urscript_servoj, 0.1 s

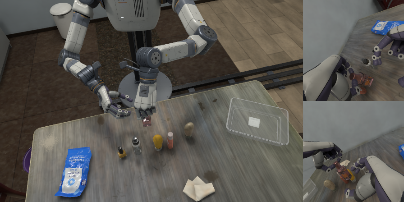R joints 41 25 -37 96 -128 43 -112, 647 -5 178, 9 90 -42, 100 -9 0, 51, tips 15 14 124, 23 80 125, 6 81 125, -10 40 66, -22 39 60. L joints 78 19 -63 76 47 -80 28, 700 73 200, 5 13 -99, -95 33 0, 6, tips 18 -32 106, 18 -61 108, 6 -45 63, -10 -43 56, -22 -42 51. Torso joints 577. Base. Camera 1157 131 888, -60 -5 -80, 0 100 -6
servoj([0.7159, 0.4405, -0.6503, 1.6767, -2.2300, 0.7529, -1.9582]) # right
rq_move(118) # right
set_thumb([0.015, 0.014, 0.124]) # right
set_index([0.023, 0.080, 0.125]) # right
set_middle([0.006, 0.081, 0.125]) # right
set_ring([-0.010, 0.040, 0.066]) # right
set_little([-0.022, 0.039, 0.060]) # right
servoj([1.3579, 0.3387, -1.1030, 1.3347, 0.8272, -1.3977, 0.4832]) # left
rq_move(239) # left
set_thumb([0.018, -0.032, 0.106]) # left
set_index([0.018, -0.061, 0.108]) # left
set_middle([0.006, -0.045, 0.063]) # left
set_ring([-0.010, -0.043, 0.056]) # left
set_little([-0.022, -0.042, 0.051]) # left
set_torso([0.577])
set_base([0.000, 0.000, 0.0000])

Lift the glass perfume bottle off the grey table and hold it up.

servoj([0.7131, 0.4080, -0.6648, 1.6616, -2.2726, 0.7442, -1.9403]) # right
rq_move(117) # right
set_thumb([0.015, 0.013, 0.124]) # right
set_ring([-0.010, 0.040, 0.065]) # right
set_little([-0.021, 0.039, 0.059]) # right
servoj([1.3113, 0.4122, -1.0900, 1.5043, 0.8540, -1.4247, 0.4841]) # left
rq_move(255) # left
set_thumb([0.018, -0.037, 0.104]) # left
set_index([0.019, -0.055, 0.105]) # left
set_middle([0.006, -0.044, 0.063]) # left
set_ring([-0.010, -0.044, 0.056]) # left
set_little([-0.022, -0.041, 0.051]) # left
